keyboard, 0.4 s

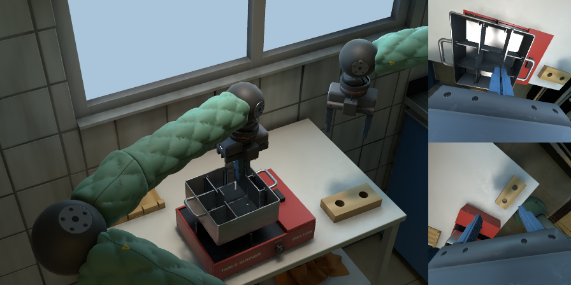R 320 922 1142, 0 100 0, 96 0 -29, 80. L 54 948 1013, 0 100 0, 88 0 48, 2. Camera 1985, -1 64 77, 100 1 0

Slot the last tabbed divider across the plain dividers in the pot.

L> f10 s1 x2
